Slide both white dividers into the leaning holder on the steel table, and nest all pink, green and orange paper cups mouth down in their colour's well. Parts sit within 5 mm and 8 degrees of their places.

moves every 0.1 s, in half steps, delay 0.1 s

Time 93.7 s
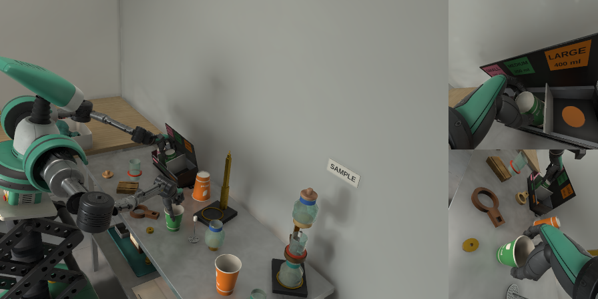C527 R472741580526597502490500600068t515505624i524587626m507588625r490540566l479539559e424677484 L454731688540590518465533412052t515487625i524421625m506421626r490459563l479461557e348690694

Rr500500497l500500498 L492458494t500506500i500495500m500494500r500500501
Rt500503500i500499500m500497500l500500498 L490456493t500504500r500500502l500500502
Rt500502500r500501498l500500498 L491464495i500497500
L494478499r500500502
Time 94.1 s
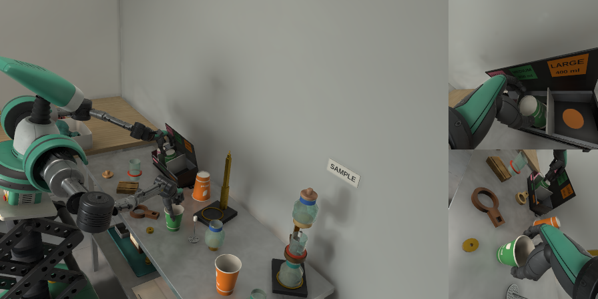C527 R472741580526597502490500600069t515506624i524590626m507589625r490540564l479540558e424677484 L453725687540590518465533412062t515492625i524416625m506415626r490459564l479461557e348688694

Rt500502500i500499500m500497500 L498492499l500500501
Lr500501501
Ri500499500
R500494500 L498494499t500503500i500496500m501497500
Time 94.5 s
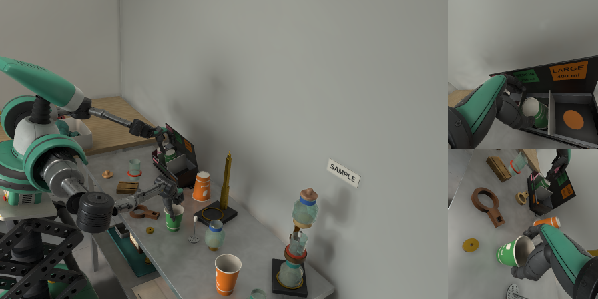C527 R472741580526597502490500600067t515506624i524588626m507588625r490541563l479540557e424677484 L452722686540590518465533412063t515492625i524415625m506414626r490460566l478461559e348687695

R499470502 L490472493501502498500t500506500i500493500m501494500e495482506
R500444504500502504500 L482446482500504496500
R501426512500504518500 L471438456501506485500
R500426518498508530500 L464444434500510473500
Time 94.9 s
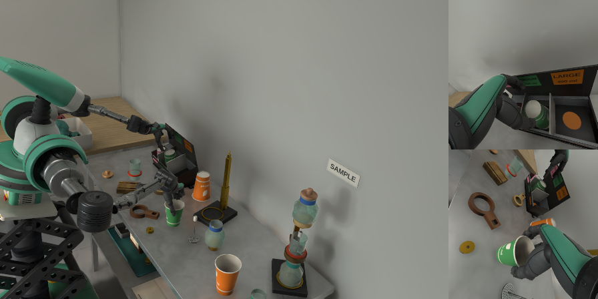C527 R472734581523597502491500600067t515506624i524588626m507588625r490541563l479540557e424676484 L450714683543589517464534413074t515497625i524408626m507408626r490460566l478461559e346684696

R500438522497510537500 L464464425501514467500e474506511
R501454525497510537500 L467482424502514465500e480510508
R501464523497510537500 L467492424501514462500
R502470522497510537500t499503500i500499500m500497500 L469492425501514462500
